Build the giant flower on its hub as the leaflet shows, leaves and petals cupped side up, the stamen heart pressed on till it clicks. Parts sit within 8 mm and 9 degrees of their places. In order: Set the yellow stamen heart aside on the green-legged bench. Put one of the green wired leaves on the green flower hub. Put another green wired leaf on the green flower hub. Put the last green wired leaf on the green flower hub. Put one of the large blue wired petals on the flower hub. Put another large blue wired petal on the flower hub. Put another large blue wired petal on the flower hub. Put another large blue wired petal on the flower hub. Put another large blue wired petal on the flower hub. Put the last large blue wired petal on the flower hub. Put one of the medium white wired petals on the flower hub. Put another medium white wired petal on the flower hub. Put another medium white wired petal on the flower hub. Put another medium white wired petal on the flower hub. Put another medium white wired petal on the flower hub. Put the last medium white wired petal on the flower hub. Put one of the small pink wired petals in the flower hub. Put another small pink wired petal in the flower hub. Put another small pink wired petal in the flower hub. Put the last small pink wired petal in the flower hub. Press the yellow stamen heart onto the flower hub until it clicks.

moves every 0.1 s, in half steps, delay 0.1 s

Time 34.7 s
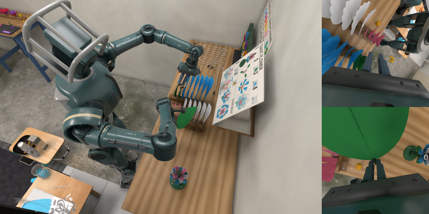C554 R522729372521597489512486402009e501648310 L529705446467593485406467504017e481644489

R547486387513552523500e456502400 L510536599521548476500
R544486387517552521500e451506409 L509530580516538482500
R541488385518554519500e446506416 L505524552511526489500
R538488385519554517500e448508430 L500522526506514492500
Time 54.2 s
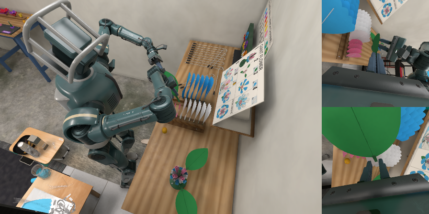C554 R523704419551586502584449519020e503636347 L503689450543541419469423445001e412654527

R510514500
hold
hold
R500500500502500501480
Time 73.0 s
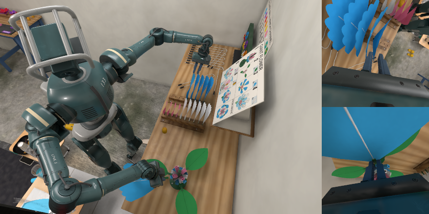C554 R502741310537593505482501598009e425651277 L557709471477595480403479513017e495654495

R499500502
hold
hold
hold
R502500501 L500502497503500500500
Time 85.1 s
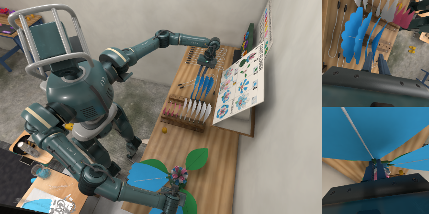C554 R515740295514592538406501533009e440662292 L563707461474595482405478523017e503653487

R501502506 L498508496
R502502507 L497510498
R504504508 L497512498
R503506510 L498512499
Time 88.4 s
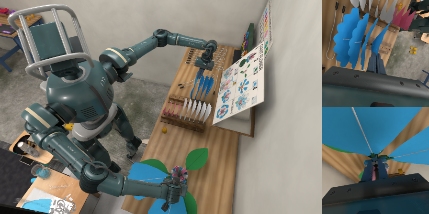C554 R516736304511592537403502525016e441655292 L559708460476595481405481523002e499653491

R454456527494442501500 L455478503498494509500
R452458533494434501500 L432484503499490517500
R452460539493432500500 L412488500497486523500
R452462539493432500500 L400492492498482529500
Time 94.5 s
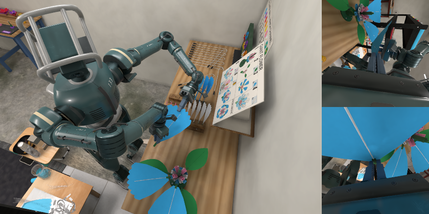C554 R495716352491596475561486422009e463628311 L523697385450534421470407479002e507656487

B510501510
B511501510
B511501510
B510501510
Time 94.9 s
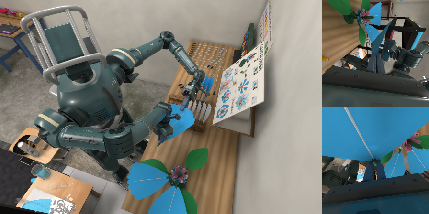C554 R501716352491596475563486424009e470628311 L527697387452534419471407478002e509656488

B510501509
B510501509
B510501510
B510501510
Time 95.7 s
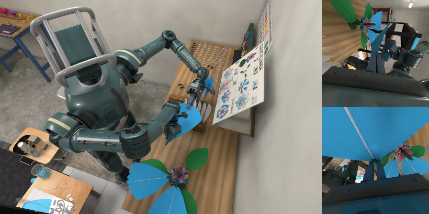C554 R511716354493596474568486428009e482628311 L535697390457534417472407476002e511656490

B507501507
B507501506
B506501506
B506501505
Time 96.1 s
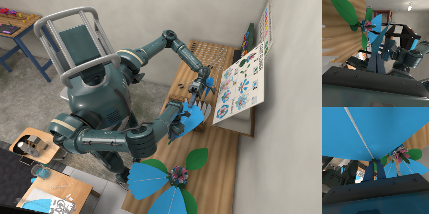C554 R514716355493596474569486429009e487628311 L538697391458534416472407476002e512656491

B505500504
B504500503
B502500503
B502500502
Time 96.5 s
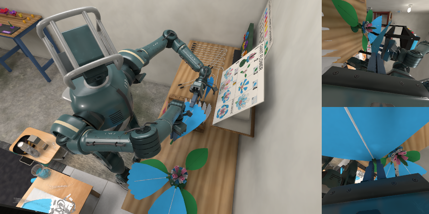C554 R516716355494596474570486430009e489628311 L540697392459534415473407475002e512656491

hold
hold
hold
hold
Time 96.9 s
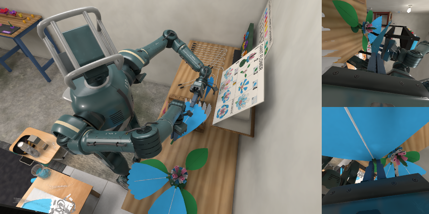C554 R517716355494596474570486430009e490628311 L540697392459534415473407475002e512656491

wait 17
L500500500500500500515
hold
hold
hold
hold
hold
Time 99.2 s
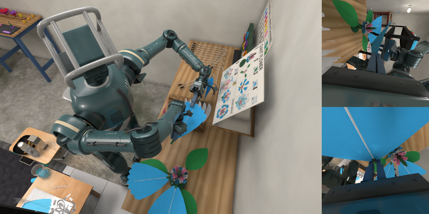C554 R517716355494596474570486430009e490628311 L540697392459534415473407475009e512656491

hold
hold
L502498504
L506494515
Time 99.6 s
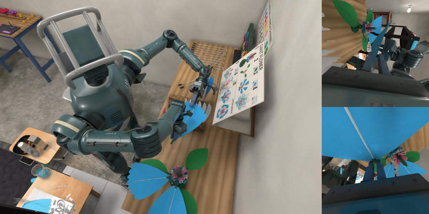C554 R517716355494596474570486430009e490628311 L540697392459534415473407475017e512656491

L510490526
L516486535
R500502497500496500500 L523486545501502496500
R498504493500490503500 L529490558501506488500
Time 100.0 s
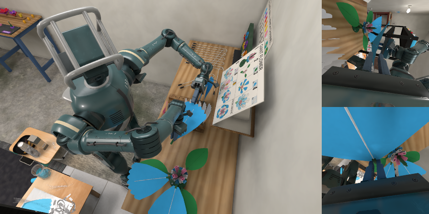C554 R517716355494596474571486431009e490628311 L544694400459535416471407475017e510655493

R494508488499480504500 L536500575505514474500
R490516480500468507500 L545514593507524458500
R488522470498454509500 L549520603509530449500
R485528463497442510500 L550522609511532446500
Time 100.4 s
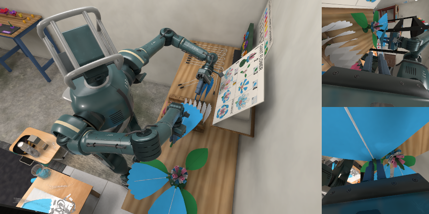C554 R515720350496596472586489450009e489630308 L553696419459550424443421478017e509654494

R485532461497434510500 L549520611513532447500
R485536461497432510500 L548514608512532449500
R486538462497432508500 L545514603511532453500
R488540466495430506500 L540516599512530459500
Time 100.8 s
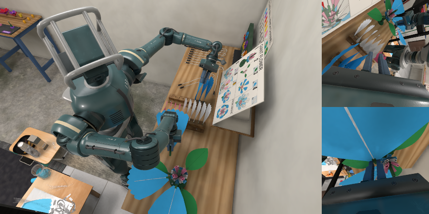C554 R511728342504595469600495499009e488632302 L564700443466571438414451491017e509654494

R487540467495432504500e497504490 L532518593514530463500
R486538472493434502500e498498493 L525522585513530467500
R485536476494438501500e498502496 L519526570511526476500
R490534480496448499500e499510489 L514530554509520482500e504496498
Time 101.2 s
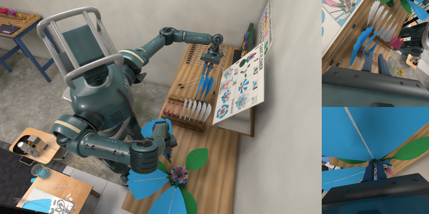C554 R508737335519593469587499549009e488633300 L570704462473583451404473507017e509654493

R496526482496462499500e497520478 L507528533507514488500
R502518484498478499500e495524474 L502522514505508494500
R505512486498490499500e496516482 L499518504
hold
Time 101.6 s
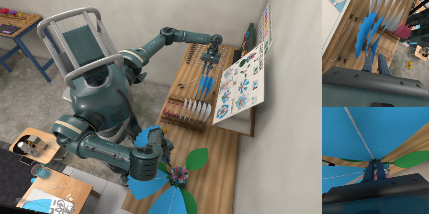C554 R508741331525592471576499565009e487637296 L571709466475586456403478513017e510653493

hold
hold
hold
hold
R503500500 L498500499498502499500
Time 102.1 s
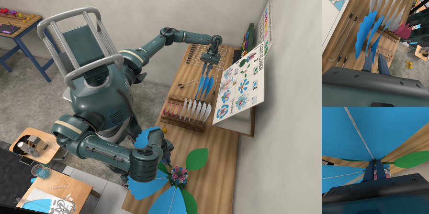C554 R509741331525592471576500565009e487637296 L571709466475586456403478513017e510653493

R507498500500502500500e499510492 L498504496
R508500499e496516482 L499506494501500498500
R506502495e495516481 L498508493
R505504494e495516484 L496510495
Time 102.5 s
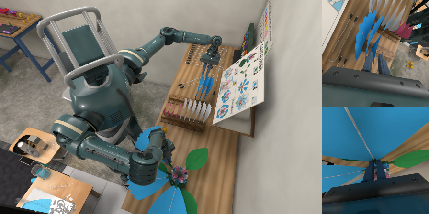C554 R510741331525592471576500565009e487640293 L570711465475586456403479514017e509653494

R506504495e495516484 L498510496
R506504495e495516486 L498510496
R506504492e493516482 L496508495
R506504492e494516485 L496508495
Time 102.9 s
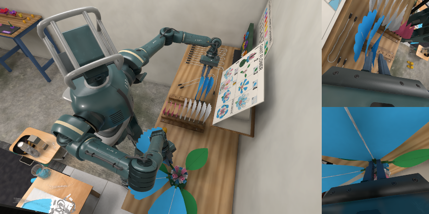C554 R511742329525592471576500564009e485643290 L570713464475586456403479514017e509654494

R505504494e496506489 L498510496
R508504493e498502496 L498510496
R509504492e498500496 L498510496
R508504493e498500493 L498508496
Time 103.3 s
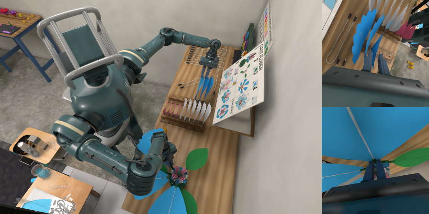C554 R513743328525592471577500564009e485645288 L569715463475586456403479514017e509654494

R508504493501500498500e498500496 L498508496
R508504493e498502496 L496510495
R508504493e496508492 L498510496
R506502495e494514488 L500506497
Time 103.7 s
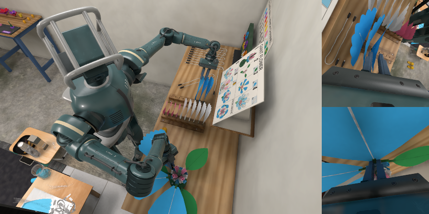C554 R514744326525592471577499564009e484646287 L569717462475586456403479514017e508654494

R508504496e494518488
R509504495e494516488
R509504495 L500500500
R506502495
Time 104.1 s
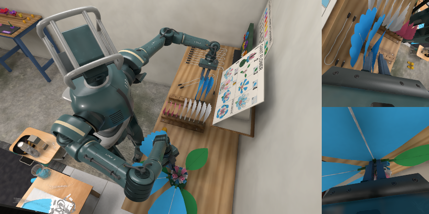C554 R515745325524593471577500564009e483649284 L568717462475586456403479514017e509654494

hold
hold
R504500501
hold
hold
R500500500500500500500
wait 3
R500500500500500500510 L500500500500502500483
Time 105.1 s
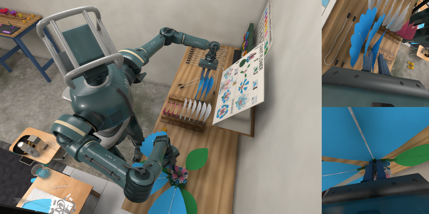C554 R515745324525592471577500564009e483649284 L568717462475586456403479514017e508654494

R500500500500500500507
hold
hold
R502498501 L500496500
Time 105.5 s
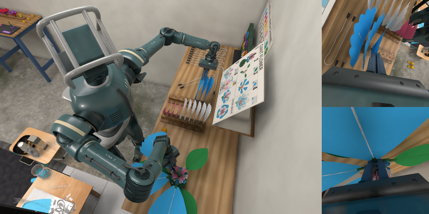C554 R515745324525592471577500564016e483649284 L568717462475586456403479515002e509654494

R502494501 L499488502
R500488503 L496476502500498497500
R499480502 L493468502498500496500
R499472504500500497500 L490462503498500496500
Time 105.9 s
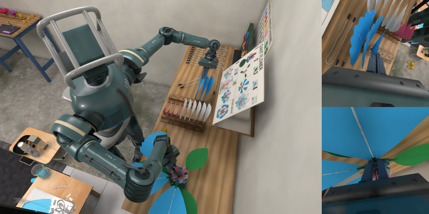C554 R515743325524593471577500564016e483647284 L568712462476587456403481515002e506653495

R501468506501502496500 L488456503498498499500
R505464509501508496500 L476444499495496506500
R508466516504518495500 L456428491489490517500
R513466523505526494504 L442420483482484527500
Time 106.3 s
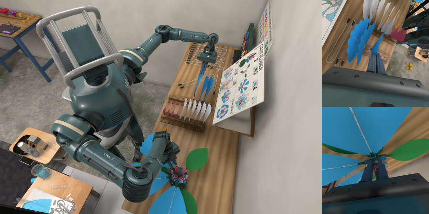C554 R516736327525592471581497559016e483644284 L562700462474583451403477511002e501652499

R519464527507532490500 L437426474478480531500
R525464530509538489500 L442440463477480533500
R531462532510540487500 L453456456477480530500
R533462533510542487500 L463470449478478526500
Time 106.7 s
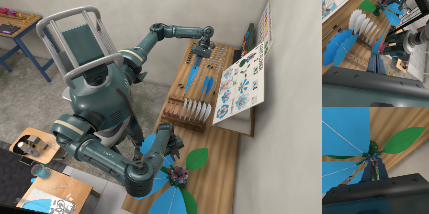C554 R521727334524592470593486534016e485642288 L549686454466567434410456502002e494651502

R534460534511542486500 L472482438479474524500
R534462534511542486500 L480494427477470523500
R534462534511542486500 L489506416479468521500
R533464533512540484500 L497514412480466520500e482506507
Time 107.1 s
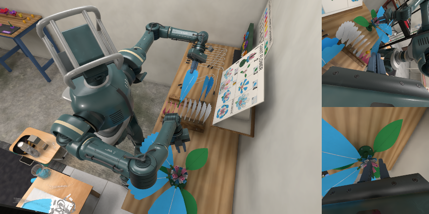C554 R529719341525592470597474500020e487641294 L545684438471549418420440492002e488651504

R534464531511540483500e511486531 L504520410481464518500e489508504
R533464533509542485500 L511524407484462518500
R530466533509540485500 L517524409487464517500
R528470529509538485500 L517526409487464517500
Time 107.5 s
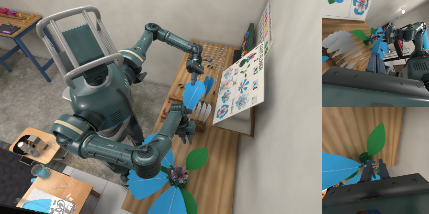C554 R536711349526591469588464469020e490639301 L546689418489535407434427480002e487652505

R527474524508534486500 L518522411489466517500
R523482520507528488500 L516520417492468517500
R518490516505522491500 L515516428493472515500
R514498508503514492500 L511512446496478512500
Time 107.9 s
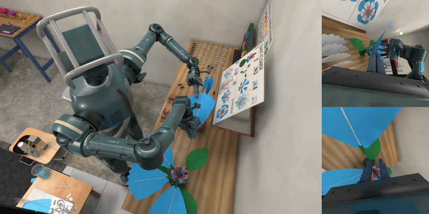C554 R541706353528591468575459448020e492639307 L549693400508528404451418472002e493653502

R509506502502508497500 L508508463497486508500
R506508499501504498500 L503506480
L502502491500498500500
L501500498
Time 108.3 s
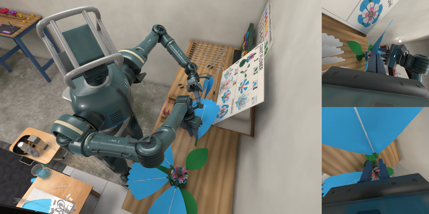C554 R542707353528590468572458445020e492640308 L550694395513528405456416470002e496653501

L500500500500500500500
R501500498
hold
hold
hold
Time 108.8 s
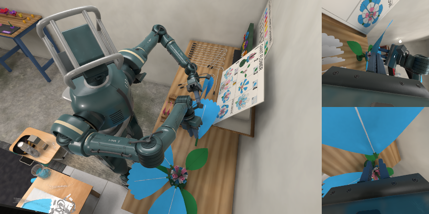C554 R542707353528590468572458445020e492640308 L550694395513528405456416470002e496653501

R507510498502498501500 Le496512502
R515520494503496500500
R515524491
R512526491
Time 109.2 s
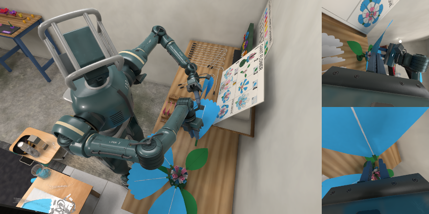C554 R545711352529591469573458446020e492643307 L550694395513528405456416470002e496655501

R508524493
R505516496
R502508497
hold
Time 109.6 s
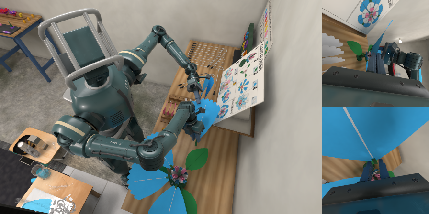C554 R546715351529591469573458446020e492645307 L550694395513528405456416470002e496655501

R500500500
R500500500500500500480
hold
hold
R500500500
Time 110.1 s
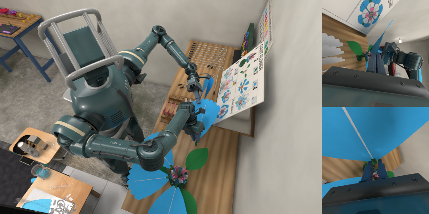C554 R546715351529591469573458446010e492645306 L550694395513527405456416470002e496655501

hold
hold
L500500500500500500515
hold
hold
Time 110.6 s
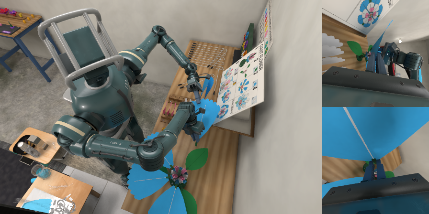C554 R546715351529591469573458446009e492645306 L550694395513527405456416470014e496655501

hold
L499498504
L497496513
L496494525
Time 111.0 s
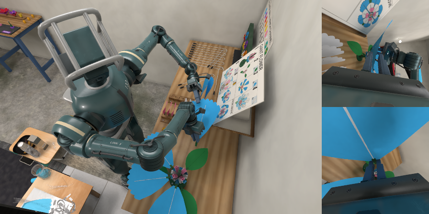C554 R546715351529591469573458446009e492645307 L550694396513527405456416470017e495654502

L494490534
R498502493502502501500 L498490539501502498500
R496504482504506505500 L501494538502504497500
R490506460510512510500 L508500542503508492500
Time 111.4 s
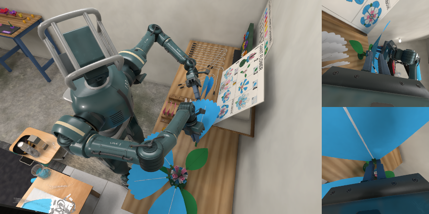C554 R545715349527592470572460444009e492645305 L550692404512528405454416470017e489654504

R482508435518520516500 L519508547506516482500
R479514423521526519500 L533514553510524475500
R483520421520532523500 L544520561516532469500
R491528430516534525500 L549524571521536466500
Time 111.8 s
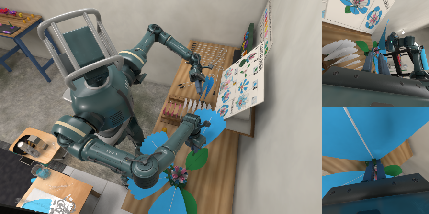C554 R541718333509598481564480426009e487649291 L556695416501534406435429473017e492654503

R500536444510534526500 L553524579522538464500
R505544461505534526500 L551520585528538464500
R508548473500536526500 L550518589532538464500
R509548482499534524500 L548516592536538467500
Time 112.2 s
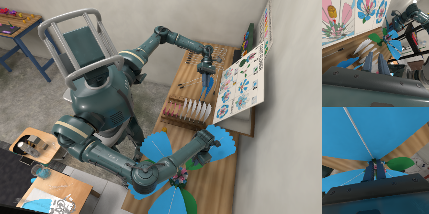C554 R542727323485598487544495410009e488657293 L568699435487554417412455484017e503655498

R511546486497530520500 L545514595537540468500
R511540489498526516500 L539518593538540474500e547492468
R509532489499522512500 L530524589537538481500e543490467
R505526491498516509500 L521526574533532487500e535494471
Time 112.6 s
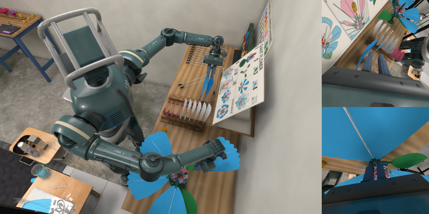C554 R544736321469595492525500403009e491665305 L576703455478577440403475503017e513654491

R499522492497512508500 L511526554525524491500e522498481
R495516494498508506500 L504524534518518493500e514498488
R492510494500504503500 L501522516512510497500
R492508497 L499516504506504499500
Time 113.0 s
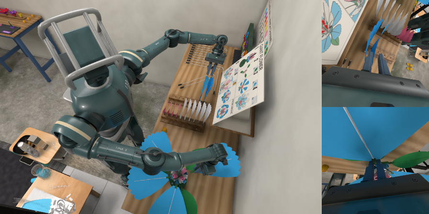C554 R543740319464593493518500402009e492669309 L578708464475586455403479513017e517653487

R496504499500502500500
L500502500
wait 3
L500502500
R498502499 L500504497501500498500
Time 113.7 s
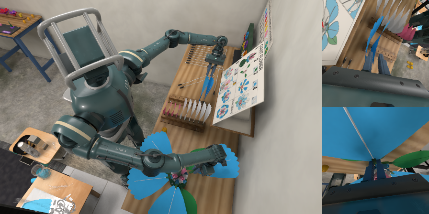C554 R542741319464593493518500402009e491669308 L578709464475586456403479514017e517654487

R496504499499500502500 L499506494
R491504498 L498508493
R491504498 L498510496
R492504497 L498510496
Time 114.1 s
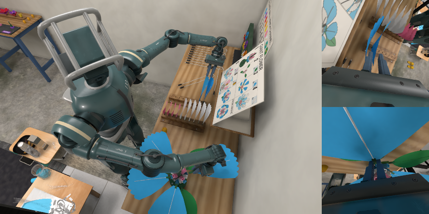C554 R541741319463593493518499402009e491669306 L578711463475586456403479514017e516654488

R491504498 L496510495
R491504498 L496508495
R491504498 L498508496
R490504500 L498510496
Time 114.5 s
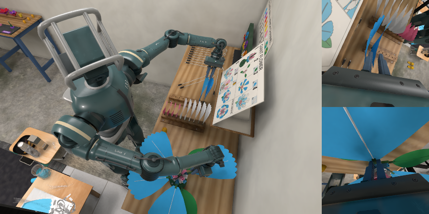C554 R539742318463593493518499402009e490669303 L577713462475586456403479514017e516654488

R490504497 L498510496
R491504498 L496508495
R490504500 L496508495
R490504497 L498510496
